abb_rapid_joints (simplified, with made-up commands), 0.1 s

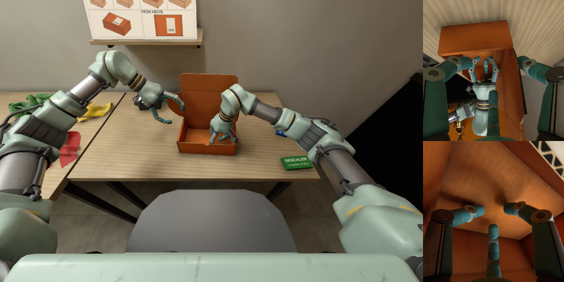R joints 70 21 -71 94 -142 104 126, 534 -18 21, 12 24 -96, 1 97 25, 35, tips 0 -24 144, 23 13 146, -23 13 147. L joints 76 41 -61 83 -106 98 33, 569 155 145, 5 -61 -79, 93 32 -19, 75, tips 0 47 147, 38 -23 147, -38 -22 147. Torso joints 268. Base. Head 0 50. Camera 99 2 519, 64 0 -77, 0 -100 0
T_ROB_R: MoveAbsJ [69.9,20.8,-71.2,93.6,-142.2,104.1,126.5], v10, fine, tool0;
T_ROB_R: g_MoveTo 35.2;
T_ROB_R: Set_thumb [0.0,-24.1,144.4];
T_ROB_R: Set_index [23.4,12.8,146.4];
T_ROB_R: Set_middle [-22.6,13.0,146.6];
T_ROB_L: MoveAbsJ [76.0,41.1,-61.3,83.5,-105.9,97.8,33.0], v10, fine, tool0;
T_ROB_L: g_MoveTo 74.5;
T_ROB_L: Set_thumb [0.0,46.9,146.5];
T_ROB_L: Set_index [38.4,-22.5,146.8];
T_ROB_L: Set_middle [-38.4,-22.3,146.9];
Set_torso [267.8];
Set_base [0.0,0.0,0.0];
Set_head [0.0,50.0];

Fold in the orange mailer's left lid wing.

T_ROB_R: MoveAbsJ [67.8,21.2,-71.1,92.9,-142.2,102.4,126.1], v150, fine, tool0;
T_ROB_R: g_MoveTo 56.9;
T_ROB_R: Set_thumb [0.0,-56.5,150.4];
T_ROB_R: Set_index [23.6,12.8,146.3];
T_ROB_R: Set_middle [-23.0,13.1,146.7];
T_ROB_L: MoveAbsJ [74.2,42.7,-60.7,99.3,-114.1,92.8,51.5], v800, fine, tool0;
T_ROB_L: g_MoveTo 73.9;
T_ROB_L: Set_thumb [0.0,45.6,147.1];
T_ROB_L: Set_index [38.6,-22.0,146.7];
T_ROB_L: Set_middle [-38.5,-22.4,146.9];
